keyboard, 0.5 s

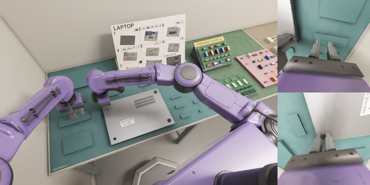R -152 675 354, -1 100 1, 33 1 -95, 17. L -269 639 294, 0 100 0, -95 0 -32, 26. Base. Camera 712, 2 84 54, 100 -2 0

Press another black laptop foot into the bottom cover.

R> r9 x17
